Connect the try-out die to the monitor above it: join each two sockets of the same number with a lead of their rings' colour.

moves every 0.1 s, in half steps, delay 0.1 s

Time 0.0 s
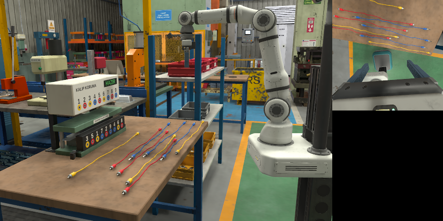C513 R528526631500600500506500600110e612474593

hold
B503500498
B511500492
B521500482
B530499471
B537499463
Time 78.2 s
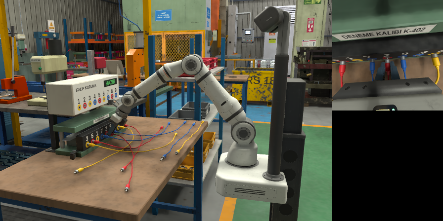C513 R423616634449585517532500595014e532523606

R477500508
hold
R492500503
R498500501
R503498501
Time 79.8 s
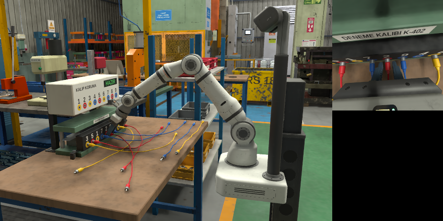C513 R423616635448584517532500595026e532522606

R523468492
R536454486500498500500
R546450479500492500500
R551462468500480500500
R554478459500470500500
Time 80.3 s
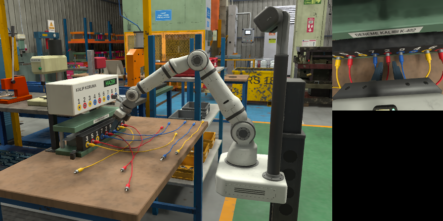C513 R430608632448584516530500596026e541516603

R552490456500464500500
R551494454500464500500
R551496454500464500500
R553496453500462500500
R553496453499462498500
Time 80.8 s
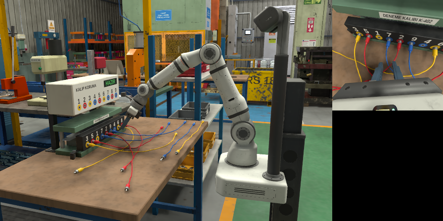C513 R444604620445584500499500600026e554509601

R553498453501462497500
R551502454502462499500
R552504456500462500500
R554506454500462500500
R554508454500462500500
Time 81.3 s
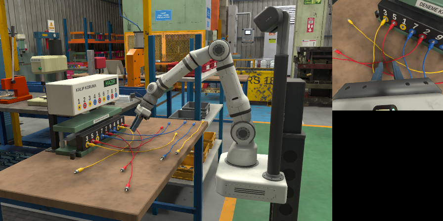C513 R457604608448584483468500595026e564505599

R554510454500464500500
R555512456499464498500
R554512454499462498500
R552512456500462500500
R555512456500464500500
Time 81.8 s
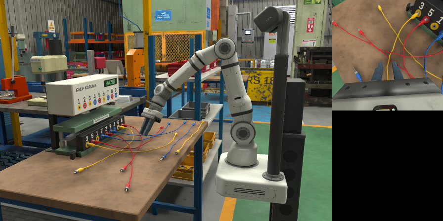C513 R471607596457584467438500579026e570504597

R556512458500464500500
R555512456499462498500
R555512456499462498500
R553512460500466500500
R548510463500468500500
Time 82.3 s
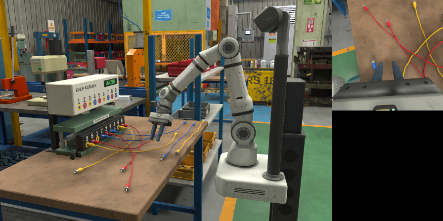C513 R487611583473584453413500550026e574503596

R537508473499476498500
R524506482499484498500
R513502491500492500500
R505500497
hold
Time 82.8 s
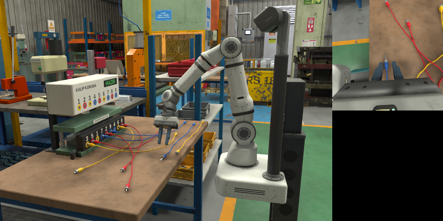C513 R496612577482584449405500532026e575503595

hold
R502514496
R504528492
R505542489500498500500
R507548488
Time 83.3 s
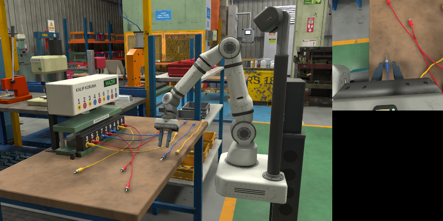C513 R496616575482584448405500532026e574503595

R504546492
R502536496
R502528499
R502522499
R500512500
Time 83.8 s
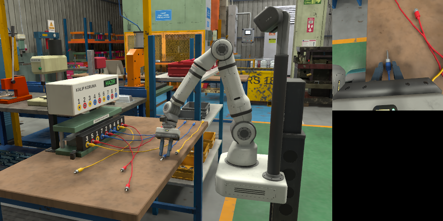C513 R497626574483584448405500531026e565505596

hold
hold
R500500500500500500474
hold
hold
hold
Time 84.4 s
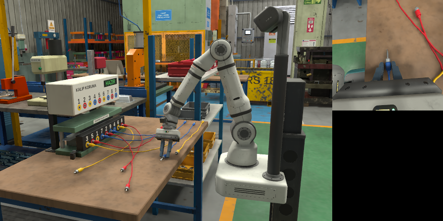C513 R497628574483584448405500531022e564505596

hold
hold
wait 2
R497480502
R493458507500502500500
R486442522500510500500
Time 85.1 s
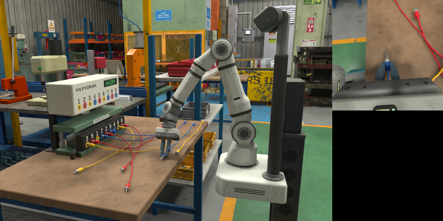C513 R497626574483584448405500532014e565505596

R474442537500518500500
R464456551500528500500
R460476558500536500500
R456486563500538500500
R456486563500538500500
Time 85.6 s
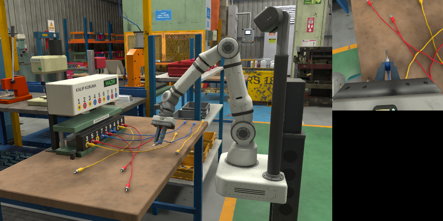C513 R490614584473584453413500550014e573503596

R455484562500540500500
R456486563500540500500
R456488563503540501500
R459488564503540501500
R459490564500540500500
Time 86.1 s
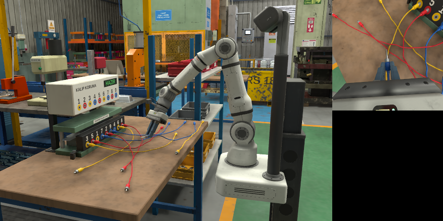C513 R477610603457584467440500580014e571504599

R457492565500538500500
R457496565500538500500
R460496566501540502500
R460498566501540502500
R457500565500538500500
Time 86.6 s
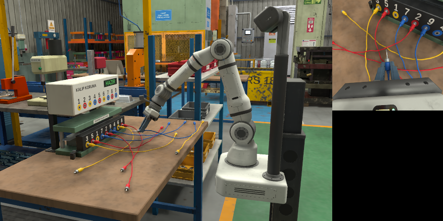C513 R465609621447584485472500596014e567505602

R458504567500538500500
R460504566502540499500
R461504564502540499500
R461504564500540500500
R460506566501540502500
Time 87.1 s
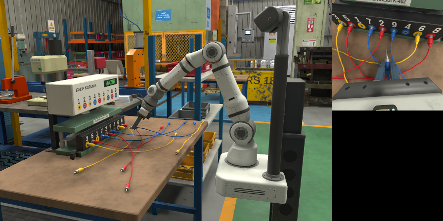C513 R454610639446584504508500600014e558508606

R460508563501538502500
R457522548500526500500
R457536536500516500500
R461532521
R469518511
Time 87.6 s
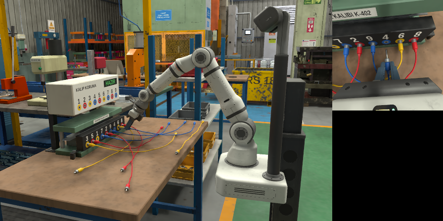C513 R443616652449584518532500595014e546515611

R484506506
R494502502
R500500500
hold
hold
R492500503
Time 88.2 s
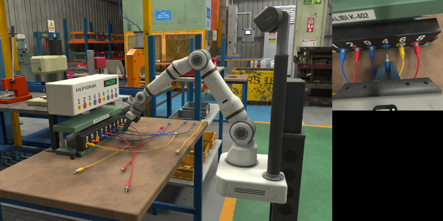C513 R440617653448584518532500595014e542517613

R482500505
R477502506
R480500506
R483498507
R480500506
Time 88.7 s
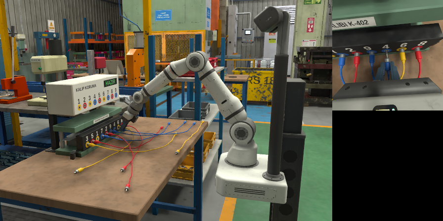C513 R435617655449584518532500595014e539519614

R482498505
R478498507
R477500508
R476500507
R470500508
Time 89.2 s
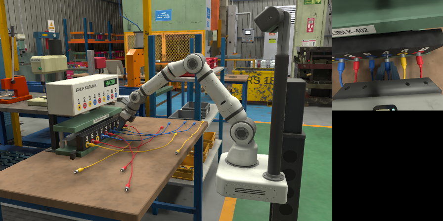C513 R432617656450585517532500595014e536522615

R470500508
R478500507
hold
R489500502
R496500501
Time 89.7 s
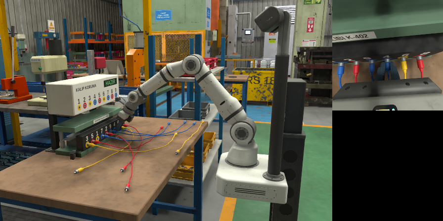C513 R430617656450585517532500595014e534523615

R502500499
R505500497
hold
hold
R505498497500498500512
hold
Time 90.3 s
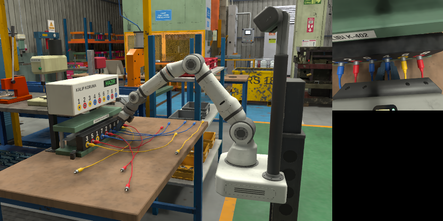C513 R430617656448584518533500595014e535523615

hold
hold
R503498501
R511484498
R523468492
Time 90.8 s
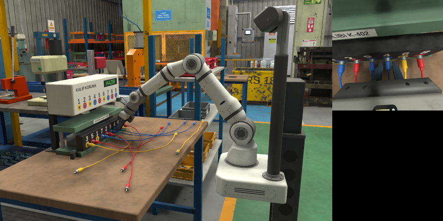C513 R431617656448584517532500595026e536522615

R538454484500498500500
R548450478500494500500
R554462466500482500500
R560480453500470500500
R559492448499464498500
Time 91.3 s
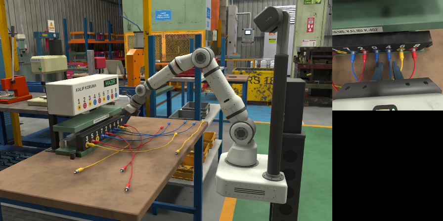C513 R441607651447584514526500597026e547514611

R559494448499462498500
R559494448500462500500
R561494447500462500500
R561496447500462500500
R559500448499462498500
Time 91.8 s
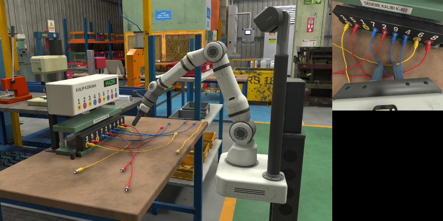C513 R457605637445584496492500600026e561507606

R559502448499462498500
R562504449500462500500
R562506449500462500500
R562506449500464500500
R560508450499464498500
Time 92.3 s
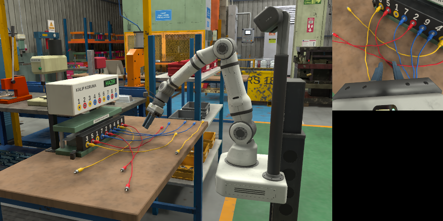C513 R472605624449584479462500592026e571504602

R562510449499462498500
R562512449500462500500
R562512449500462500500
R562510449499462498500
R563510451499464498500
